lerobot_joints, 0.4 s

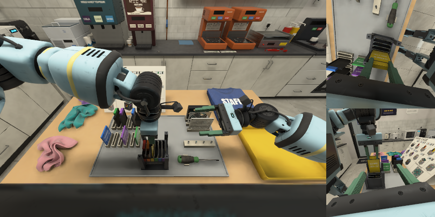R joints 53 65 -54 117 -35 44 -90, 380 -140 245, 2 99 -17, 98 1 17, 88. L joints 121 19 -107 117 -78 74 4, 339 41 211, 0 1 -100, -100 0 0, 39. Torso joints 501. Base. Head 0 46. Camera 117 0 587, 69 0 -72, 0 -100 0
{"right_j1.pos": 53.1, "right_j2.pos": 65.1, "right_j3.pos": -54.1, "right_j4.pos": 116.6, "right_j5.pos": -34.7, "right_j6.pos": 44.1, "right_j7.pos": -90.3, "right_grip.pos": 80, "left_j1.pos": 120.9, "left_j2.pos": 19.5, "left_j3.pos": -106.5, "left_j4.pos": 117.4, "left_j5.pos": -78.1, "left_j6.pos": 73.8, "left_j7.pos": 3.6, "left_grip.pos": 35, "t1.pos": 500.6, "forward.pos": 0.0, "left.pos": 0.0, "turn_left.pos": 0.0, "pan.pos": 0.1, "tilt.pos": 46.0}

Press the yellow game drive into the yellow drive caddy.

{"right_j1.pos": 53.0, "right_j2.pos": 65.1, "right_j3.pos": -54.1, "right_j4.pos": 116.6, "right_j5.pos": -34.7, "right_j6.pos": 44.1, "right_j7.pos": -90.4, "right_grip.pos": 80, "left_j1.pos": 118.2, "left_j2.pos": 18.8, "left_j3.pos": -108.6, "left_j4.pos": 117.3, "left_j5.pos": -81.7, "left_j6.pos": 71.9, "left_j7.pos": 4.6, "left_grip.pos": 27, "t1.pos": 500.6, "forward.pos": 0.0, "left.pos": 0.0, "turn_left.pos": 0.0, "pan.pos": 0.2, "tilt.pos": 46.0}
